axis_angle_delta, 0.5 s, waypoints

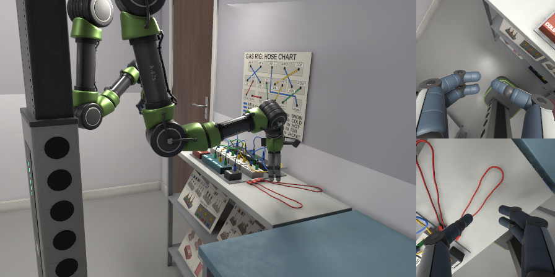R 550 -294 947, 9 -6 -99, -77 -64 -3, 46, tips 0 -32 146, 12 31 147, -12 31 147. L 359 341 1058, 11 33 -94, 48 -84 -24, 16, tips 0 17 130, 12 -16 131, -12 -16 130. Base. Camera -262 -1037 1334, 55 80 -24, 83 -56 3

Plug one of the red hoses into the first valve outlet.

right position: 1.0 0.1 -3.8; rotation: 0.19 0.22 -0.96 17.9; gripper: 1.7; thumb: 0.0 1.8 -0.4; index: 0.0 -1.5 -0.3; middle: 0.0 -1.6 -0.3
left position: 0.0 0.0 0.0; gripper: 1.6; thumb: 0.0 0.0 0.0; index: 0.0 0.1 0.0; middle: 0.0 0.1 0.0
base: 0.0 0.0 0.0
